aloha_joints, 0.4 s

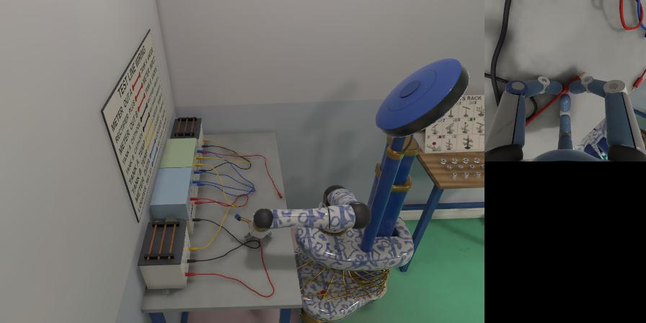R joints -94 56 -92 99 25 80 141, 423 157 6, 8 -51 -86, -79 -55 25, 14, tips 0 -14 133, 13 7 133, -13 7 133. Torso joints 289. Base. Camera 459 1096 1134, 1 -78 -63, -100 1 -3
[-1.640, 0.973, -1.604, 1.722, 0.438, 1.401, 2.456, 0.10, 0.000, -0.014, 0.133, 0.013, 0.007, 0.133, -0.013, 0.007, 0.133, 0.289, 0.000, 0.000, 0.000]

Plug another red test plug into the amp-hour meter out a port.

[-1.640, 0.973, -1.604, 1.722, 0.439, 1.401, 2.456, 0.03, 0.000, -0.007, 0.133, 0.013, 0.008, 0.133, -0.006, 0.004, 0.133, 0.289, 0.000, 0.000, 0.000]
